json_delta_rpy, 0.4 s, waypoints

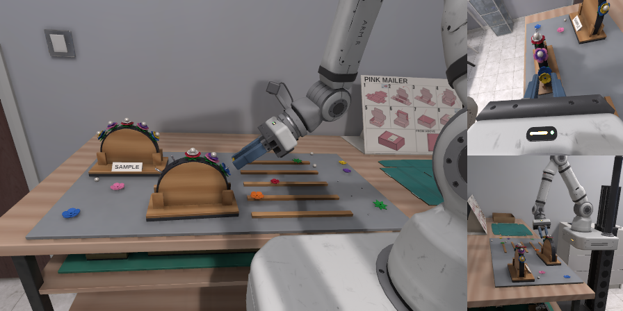R 400 201 128, -2 79 -61, 99 -4 -9, 24. Base. Camera -102 277 367, 91 -12 -41, -10 -99 5

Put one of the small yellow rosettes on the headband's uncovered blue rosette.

{"arm": {"position": {"x": -0.9, "y": 8.8, "z": -6.2}, "rotation": {"roll": 0.5, "pitch": 0.2, "yaw": 0.0}, "grip": 0.21}}
